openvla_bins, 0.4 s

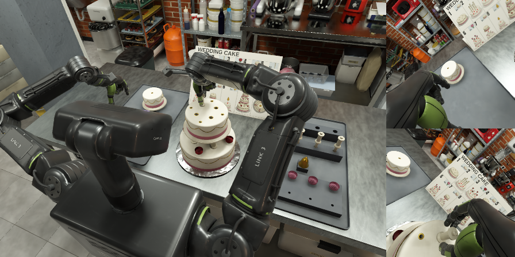R 32 -115 905, 9 70 70, 12 -71 69, 30, tips 15 22 124, 24 65 125, 7 67 125, -10 42 58, -22 41 52. L -292 -118 973, 7 71 70, -38 66 -64, 57, tips 15 2 124, 15 -96 126, 6 -44 74, -10 -40 66, -22 -39 59. Base. Camera 826, -7 -71 -70

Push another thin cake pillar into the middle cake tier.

127 125 125 128 128 128 94 128 131 128 128 128 128 128 127 128 128 128 132 129 127 130 128 128 128 128 128 128 152 128 128 128 128 128 128 128 128 128 128 128 128 128 128 128 128 128 128
